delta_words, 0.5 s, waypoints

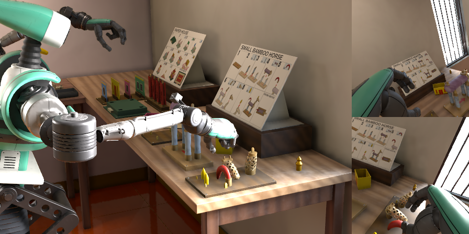R 112 509 1435, 5 88 48, 89 -25 38, 27, tips 15 26 124, 23 68 126, 6 68 125, -10 40 66, -21 39 60. L -235 271 1937, 46 83 -32, -89 44 -12, 39, tips 15 -20 124, 24 -74 125, 6 -74 125, -10 -41 66, -21 -39 60. Base. Camera 635, -1 28 96, 100 3 0

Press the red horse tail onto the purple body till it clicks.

R right 18 down 68 away 6 close 4t500502501i500496500m500497500r500500500l500500499 L right 0 tipaway 0 close 1t500500500i500500500m500501500r500500500l500500500 B501500500
